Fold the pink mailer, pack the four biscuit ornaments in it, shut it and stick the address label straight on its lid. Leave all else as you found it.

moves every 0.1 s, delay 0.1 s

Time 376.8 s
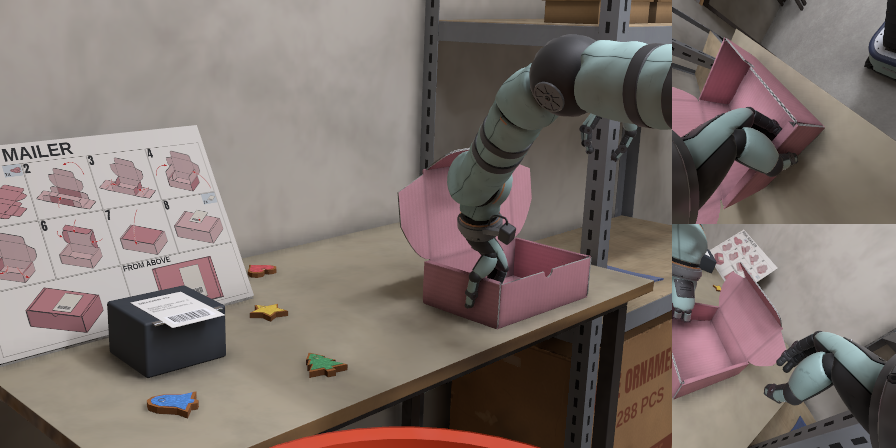C514 R612559618477597500409478536029t513518604i518560605m503560605e716510597 L553610568464593490434467432006t512470603i518453603m504451603e566519500

Lt501501500i501500500m501500500
R500499498 L500498499t501501500i501499500m501499500
Lt501501500i501498500m500498500
Lt500501500m500498500
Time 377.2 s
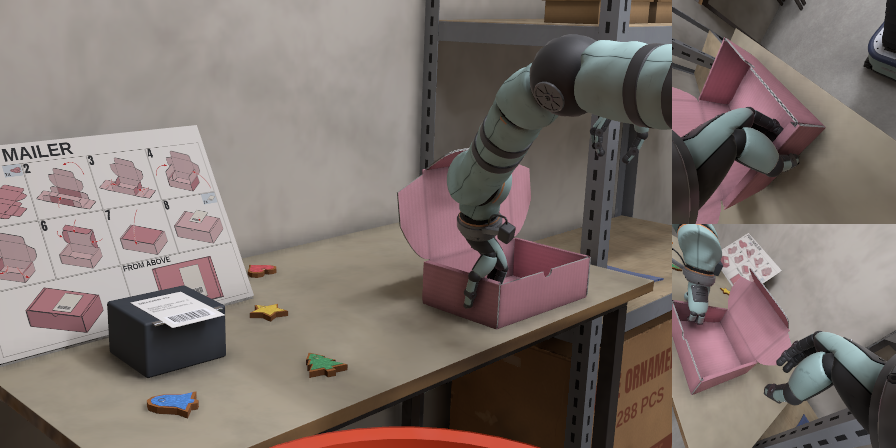C514 R615560612478597500409479536029t513518604i518560605m503560605e719510596 L553610568464593489434467432009t512473604i519451604m504451603e566519501

Li501499500
Lt500501499i501500499
L500494498502501497500t500502499i502499499m500499499
L499485497507502492500i501499500
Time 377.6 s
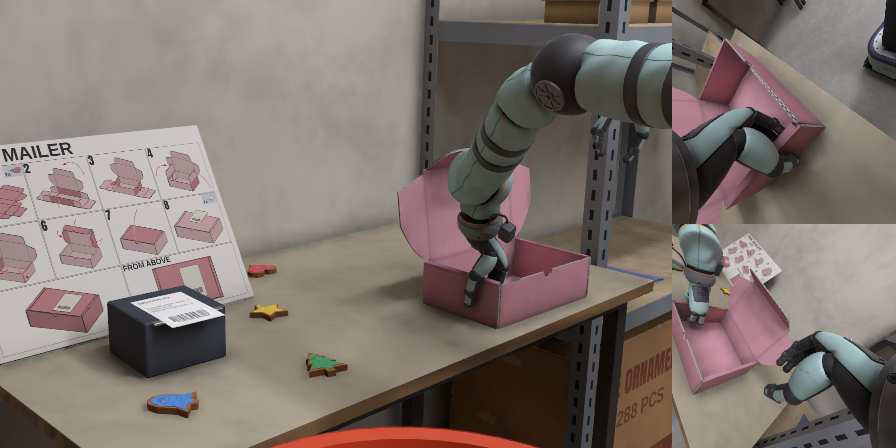C514 R615559612478597499409479536029t513518604i518560605m503560605e719510596 L553610568464593489434467432012t513474603i521450604m504449603e566518501

L498476496510502489500t500503501i500498501m500498501
L498471494510501489500i498497501m500497501
L497469491509497491500t500503501i498495501m499495502
L494469487506492494500t500503500i498495501
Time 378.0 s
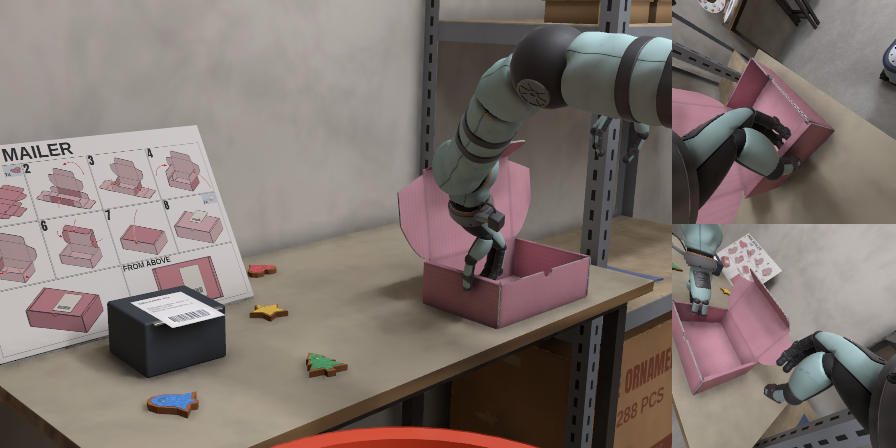C514 R615559612478598499409480536029t513518604i518560605m503560605e719510596 L553601567477597502430485431017t513477604i521448604m504447604e558515492

L488475482503489495500t500505500i498493501m499494501
L481486475502485496500t500504501
L477493471501483497500t500505501i499495501m500495501
L475497470500483497500t500504500i499496500m500496500
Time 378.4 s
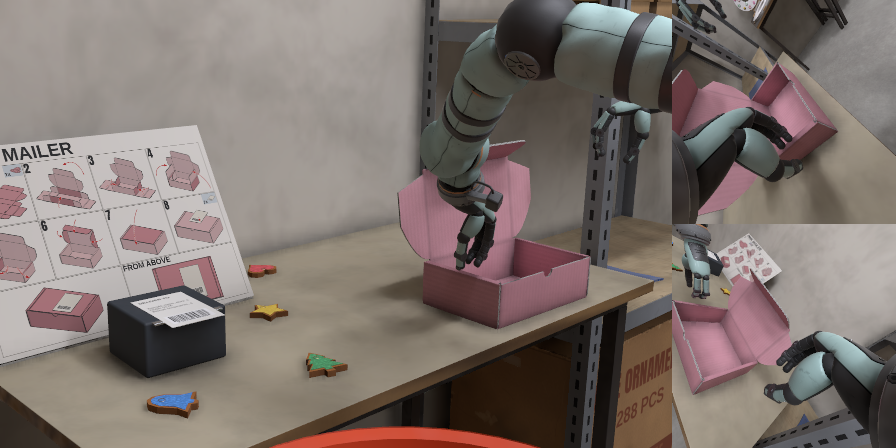C514 R615559612478597499409479536029t513518604i518560605m503560605e719510596 L549591562483598506439494421026t512480604i519441605m503441605e552506480

L476498470501483497500t500504500i500496500m500496500
L477499469501483497500t500505500i500495500m500495500
L478500468500483497500t500503500i500497500m500497500
L479501468500483498500t500505500i500495500m500495500
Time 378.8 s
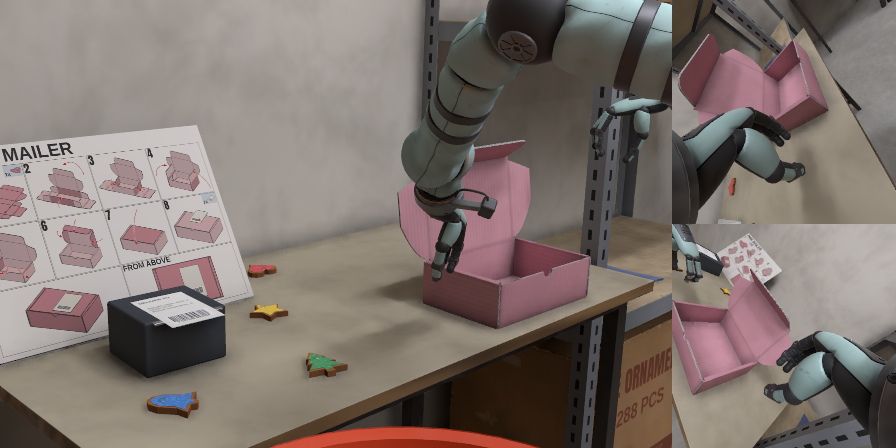C514 R615559611478598499409480536029t513518604i518560605m503560605e719510596 L538591548486599503462498408037t512485604i518436605m503436605e548502468

L479502468500483498500i500497500
L479502468500482497500t501506500i500495500m500494500
R500499499 L479502468501482497500t501503500i500497500m500497500
L479502468501483498500t500506500i500494500m500495500
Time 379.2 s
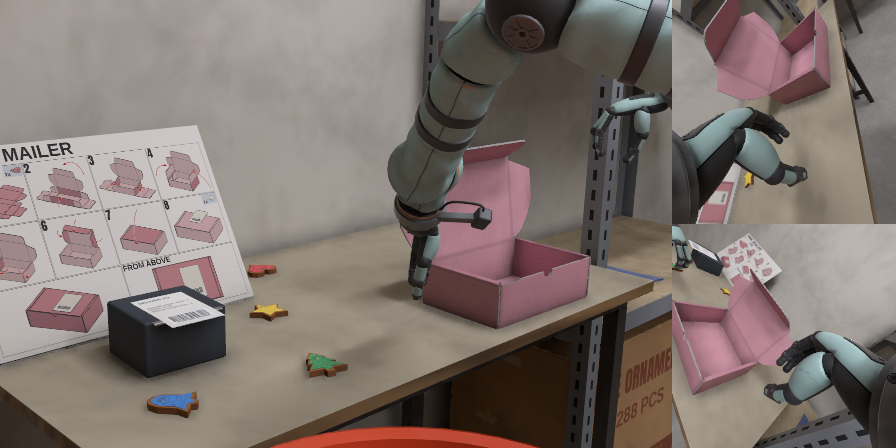C514 R615559611478598499409480536029t513518604i518560605m503560605e719510596 L527592533491600500491499400048t512491604i518431605m503430605e546499459

L479502468500483497500t500504500i500496500m500497500
L479502468500483497500t500506500i500494500m500494500
L479502468500483498500i500497500m500496500
L479502469501483498500t500506500i500494500m500494500
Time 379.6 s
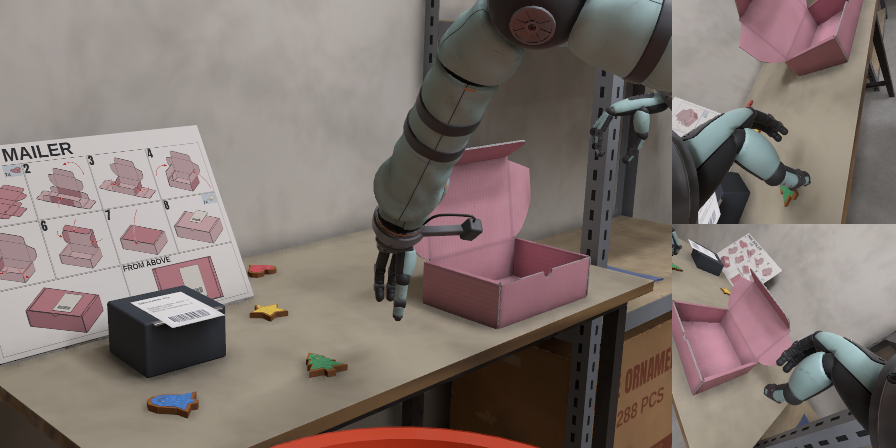C514 R615560611478598499409480536029t513518604i518560605m503560605e718510596 L518594519495600500518500402059t513496605i518425606m503425605e545498450

L479502469501483497500i500496500
L478502468500483497500t500506500i500494500m500494500
L482501474500486498500e498506484
L493500487500493499500e499506490
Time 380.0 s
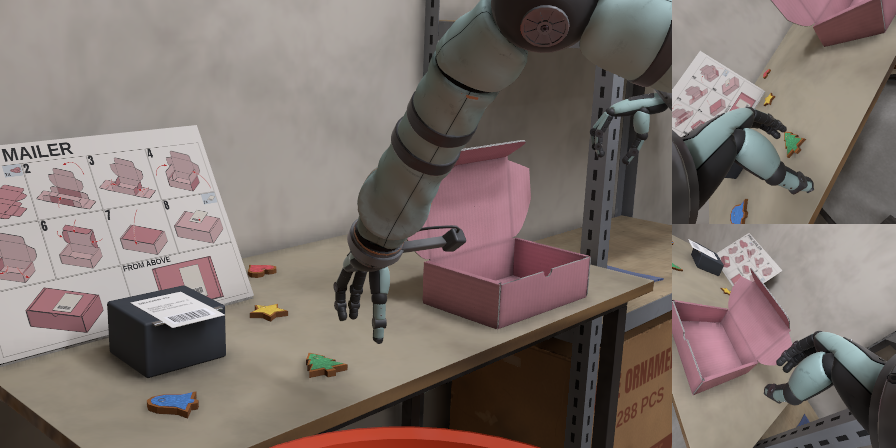C514 R615560611478598499409480536029t513518604i518560605m503560605e718509596 L508595505500600500543500410072t513503605i518418606m503419605e545497442

Le500503495
hold
hold
hold
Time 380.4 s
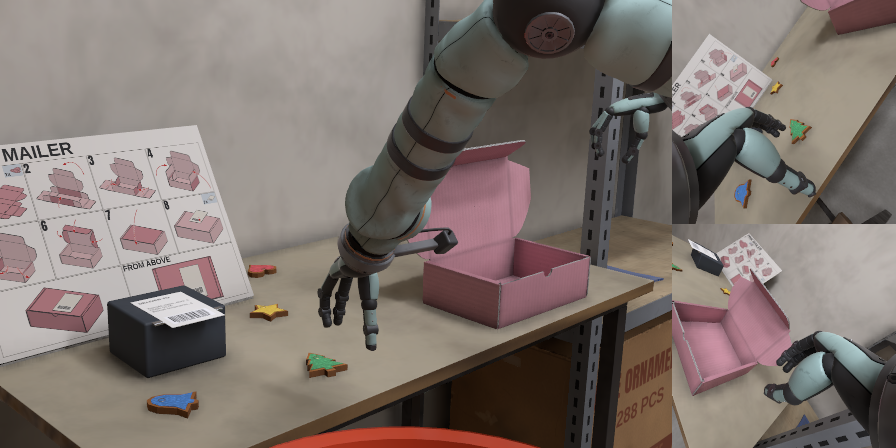C514 R614560611478598499409480536029t513518604i518560605m503560605e718510596 L506596502501600500549500413077t513506605i518416606m503416605e545499439

L501498499
hold
R502498500
hold
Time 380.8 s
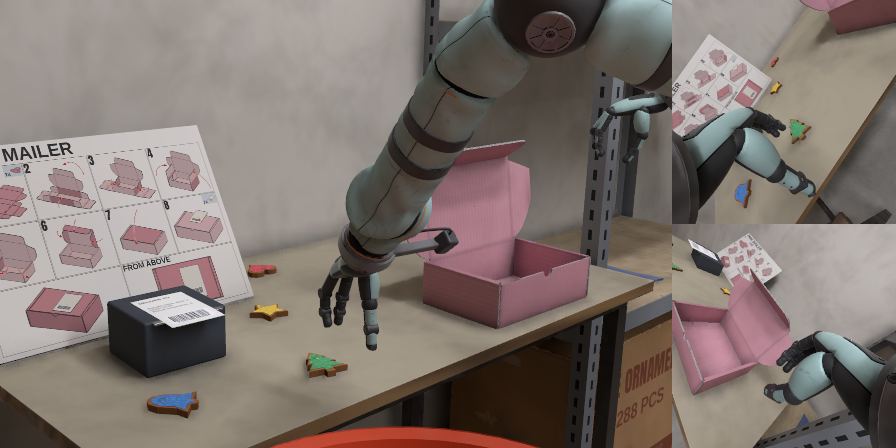C514 R615560611478598499409480536029t513518604i518560605m503560605e718510596 L506596502501600500549500413077t513506605i518416606m503416605e545499439

hold
hold
B503500499
B514498498
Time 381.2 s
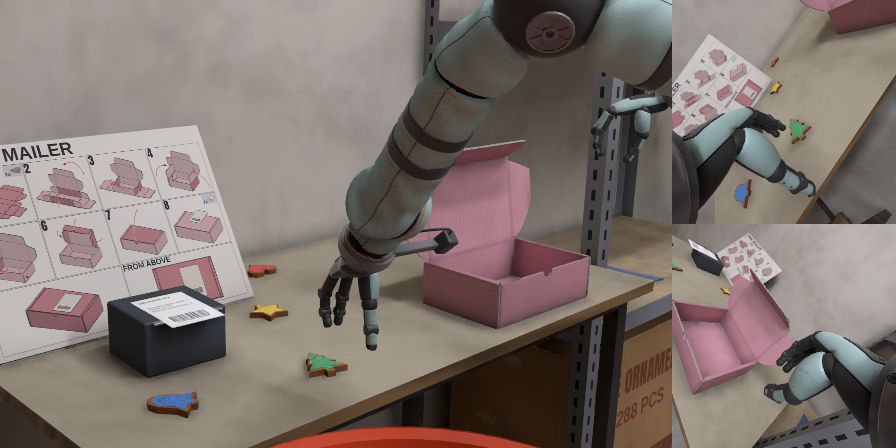C514 R615559612478598499409480536029t513518604i518560605m503560605e719509596 L506595502501600500549500413077t513506605i518416606m503416605e545499439

B528495496
B537494494
B538494493
B530495494
